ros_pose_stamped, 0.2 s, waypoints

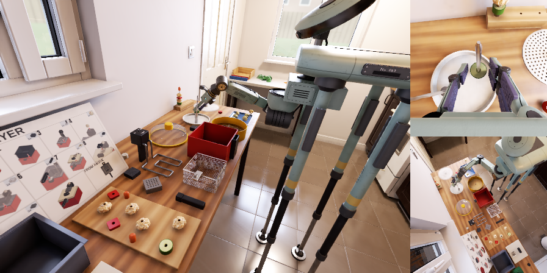R 725 -229 76, 62 -9 -78, -15 -99 0, 44. Base. Camera 248 925 546, 29 -83 -48, -93 -37 7
pose: {position: {x: 0.7254, y: -0.2286, z: 0.0756}, orientation: {x: 0.940, y: -0.070, z: 0.333, w: 0.025}}
gripper: {position: 0.0437}
base: {forward: 0.0000, left: 0.0000, turn_left: 0.000}

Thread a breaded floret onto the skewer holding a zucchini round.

pose: {position: {x: 0.7147, y: -0.2263, z: 0.0967}, orientation: {x: 0.940, y: -0.070, z: 0.333, w: 0.025}}
base: {forward: -0.0002, left: 0.0002, turn_left: 0.000}
